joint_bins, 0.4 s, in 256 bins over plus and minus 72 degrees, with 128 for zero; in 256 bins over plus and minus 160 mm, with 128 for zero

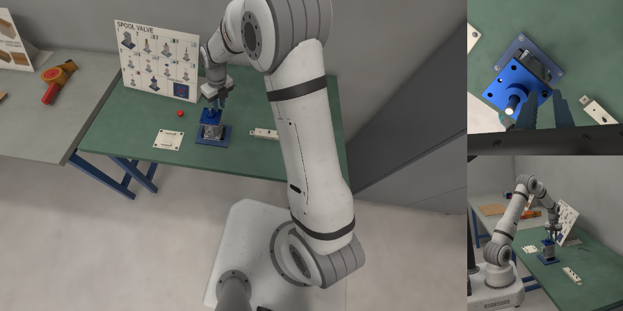R joints -41 38 95 0 47 166, 494 377 166, 0 0 -100, 82 -58 0, 20. Torso joints 555. Camera -14 169 767, 45 13 -88, 28 -96 0

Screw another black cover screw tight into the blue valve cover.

136 120 138 128 123 76 46 128
